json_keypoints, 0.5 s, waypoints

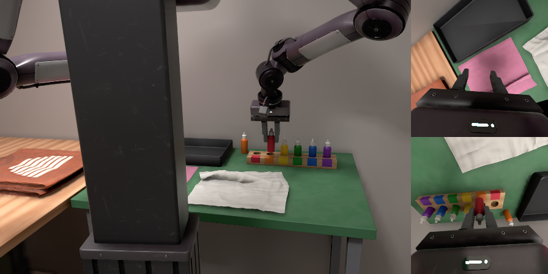R 471 -242 91, 30 -6 -95, 18 98 0, 22. L 413 125 145, 34 0 -94, -67 -71 -24, 50. Base. Camera -594 -161 416, 95 11 -29, 10 -99 -4
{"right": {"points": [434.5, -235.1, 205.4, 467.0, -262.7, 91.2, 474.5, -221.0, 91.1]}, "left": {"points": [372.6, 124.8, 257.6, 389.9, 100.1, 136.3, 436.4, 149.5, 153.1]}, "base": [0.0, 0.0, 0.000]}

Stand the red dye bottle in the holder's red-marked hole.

{"right": {"points": [476.3, -194.1, 194.8, 509.8, -219.2, 80.8, 516.2, -183.4, 80.7]}, "left": {"points": [371.7, 124.7, 257.8, 389.1, 99.9, 136.5, 435.6, 149.3, 153.3]}, "base": [-0.2, 0.0, 0.000]}
